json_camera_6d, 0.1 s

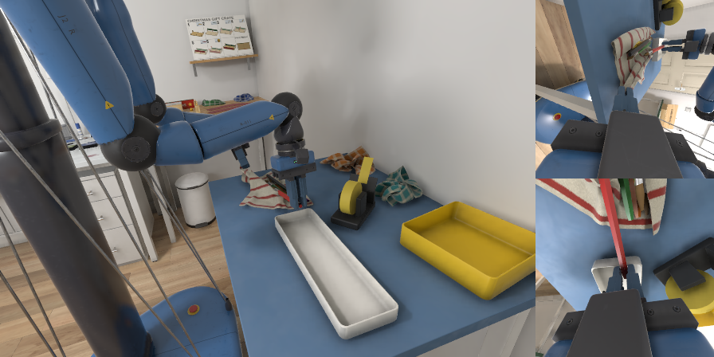R 75 57 667, 16 95 28, 92 -24 30, 12. L -82 -50 967, 37 74 -56, -20 -53 -83, 2. Base. Camera 397, -10 -90 -42
{"right": {"position": [0.075, 0.057, 0.667], "rotation": [-0.354, -0.212, 0.911, 0.922, -0.243, 0.302], "gripper": 0.012}, "left": {"position": [-0.082, -0.050, 0.967], "rotation": [0.908, -0.417, 0.051, -0.196, -0.528, -0.826], "gripper": 0.002}, "base": [0.000, 0.000, 0.000]}

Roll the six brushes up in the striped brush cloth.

{"right": {"position": [0.078, 0.060, 0.661], "rotation": [-0.352, -0.208, 0.913, 0.922, -0.244, 0.300], "gripper": 0.000}, "left": {"position": [-0.082, -0.051, 0.967], "rotation": [0.908, -0.415, 0.050, -0.195, -0.528, -0.826], "gripper": 0.000}, "base": [0.000, 0.000, 0.000]}
